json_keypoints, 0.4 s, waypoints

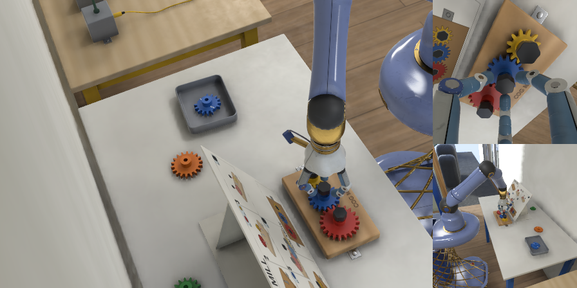R 430 245 77, 1 0 -100, -97 -23 -1, 37, tips 0 -27 147, 23 13 146, -23 14 146. Base. Camera 671 1060 1300, -2 -63 -78, -98 17 -11
{"arm": {"points": [429.5, 244.4, 196.9, 458.3, 251.2, 77.1, 402.5, 238.3, 76.6], "thumb": [0.0, -27.0, 146.9], "index": [22.8, 13.2, 146.4], "middle": [-22.9, 13.6, 146.2]}, "base": [0.0, 0.0, 0.000]}

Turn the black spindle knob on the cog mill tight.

{"arm": {"points": [429.7, 244.3, 192.9, 445.7, 261.1, 73.0, 415.1, 228.3, 72.7], "thumb": [0.0, -21.0, 145.9], "index": [18.8, 11.2, 146.4], "middle": [-14.8, 8.5, 146.2]}, "base": [0.3, -0.4, 0.000]}
